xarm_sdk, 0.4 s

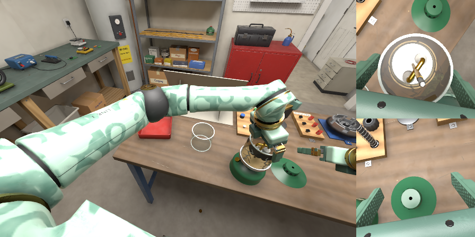R 551 -348 1012, 62 8 -78, 14 -99 1, 110. L 485 -145 1059, 17 -32 -93, -88 -48 0, 110. Base. Head 21 45. Camera 119 30 1450, 66 26 -70, 37 -93 0
right.set_servo_cartesian([550.9, -348.2, 1012.3, 179.6, -38.5, 8.2])
right.set_gripper_position(850)
left.set_servo_cartesian([485.2, -145.4, 1058.6, 179.9, -21.5, -61.4])
left.set_gripper_position(850)
base.move(0.0, 0.0, 0.0)
head.move(21.4, 44.5)

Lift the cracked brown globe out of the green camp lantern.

left.set_servo_cartesian([485.6, -145.6, 1059.1, 179.9, -21.5, -61.4])
left.set_gripper_position(742)
base.move(0.0, 0.1, 0.0)
